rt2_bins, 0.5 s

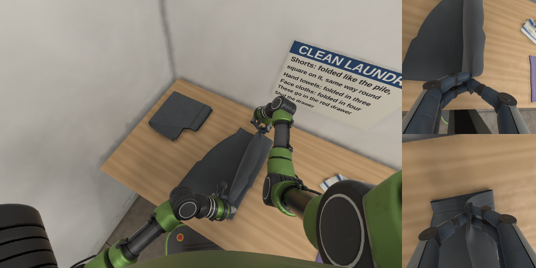R 584 -356 919, -1 -15 -99, -64 -75 12, 2, tips 0 -9 142, 12 10 144, -12 10 144. L 228 -114 1008, 28 -39 -88, -56 -80 18, 0, tips 0 5 141, 12 -8 144, -12 -8 144. Base. Head -5 60. Camera 98 -9 1760, 50 -4 -87, -9 -100 0

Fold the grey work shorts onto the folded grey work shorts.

0 128 129 128 128 128 128 255 128 128 128 128 128 128 128 128 128 128 129 128 128 128 128 255 128 128 128 128 128 128 128 128 128 128 128 128 128 128
